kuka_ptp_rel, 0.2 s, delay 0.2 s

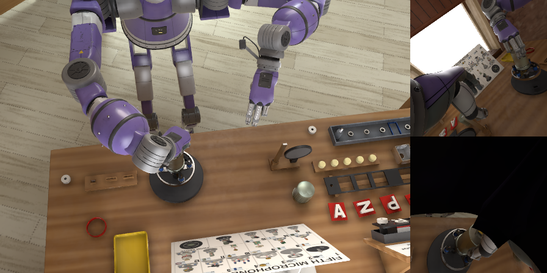R joints 122 9 -86 46 126 -103 -98, 539 -11 201, 1 0 -100, -78 62 0, 62, tips 15 8 125, 24 85 125, 7 85 126, -10 40 66. L joints 109 81 -66 132 73 -60 35, 474 230 243, 20 -8 -98, -91 35 -21, 46, tips 15 -16 124, 24 -77 125, 6 -77 125, -10 -40 66. Torso joints 405. Base. Camera 988 -22 1147, -45 10 -89, 17 99 3

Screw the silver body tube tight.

R: PTP_REL {A1 0.11, A2 0.23, A3 -0.07, A4 0.61, A5 -0.22, A6 0.55, A7 0.62}
R: GRIP(48.9)
R: SET_thumb({thumb_x 0.1, thumb_y 1.3, thumb_z 0.0})
R: SET_index({index_x 0.0, index_y -2.6, index_z 0.0})
R: SET_middle({middle_x 0.0, middle_y -3.1, middle_z 0.0})
L: GRIP(46.6)
